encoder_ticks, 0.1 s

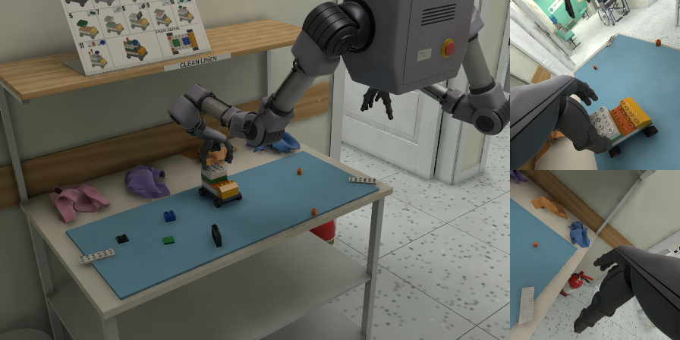R joints -26 19 140 9 -76 15, 330 -310 238, 0 0 -100, 100 0 0, 96, tips 15 -12 123, 26 105 124, 5 106 125, -16 106 122, -40 102 103. L joints 28 8 69 44 -98 -90, 523 237 136, 1 0 -100, 4 100 0, 74, tips 15 -2 124, 25 -91 125, 5 -91 125, -11 -40 65, -27 -37 59. Torso joints 603. Base. Camera -889 1138 935, 72 -54 -44, -61 -80 -1
1749,2262,3636,2146,1189,2213,96,15,-12,123,26,105,124,5,106,125,-16,106,122,-40,102,103,2371,2139,2829,2551,927,1023,74,15,-2,124,25,-91,125,5,-91,125,-11,-40,65,-27,-37,59,603,0,0,2048

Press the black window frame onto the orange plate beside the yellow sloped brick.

1749,2261,3636,2145,1189,2213,96,15,-12,123,26,105,124,5,106,125,-16,106,122,-40,102,103,2371,2139,2830,2551,927,1023,73,15,-2,124,25,-91,125,5,-91,125,-11,-40,66,-27,-37,59,603,0,0,2048
